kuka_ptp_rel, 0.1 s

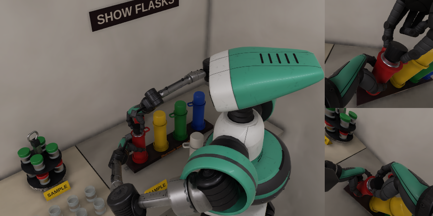R joints 76 55 -83 121 44 -86 84, 466 -174 213, -1 0 -100, 95 -30 -1, 35, tips 14 19 124, 24 68 125, 6 70 125, -10 40 65, -21 39 58. L joints 63 15 -93 68 131 -20 -4, 465 -173 105, -41 -71 -57, -87 50 0, 53, tips 15 -12 124, 23 -79 125, 6 -80 125, -9 -41 57, -21 -40 52. Torso joints 385. Base. Camera -81 758 1116, 33 -73 -60, -92 -38 -3

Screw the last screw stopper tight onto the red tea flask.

R: PTP_REL {A1 -0.10, A2 -0.34, A3 0.18, A4 -0.16, A5 0.14, A6 -1.15, A7 1.15}
R: GRIP(18.8)
R: SET_middle({middle_x 0.0, middle_y -0.8, middle_z -1.1})
R: SET_ring({ring_x 0.0, ring_y 0.0, ring_z -1.1})
L: PTP_REL {A1 0.08, A2 -0.03, A3 -0.13, A4 0.08, A5 -0.05, A6 0.13, A7 0.14}
L: GRIP(37.7)
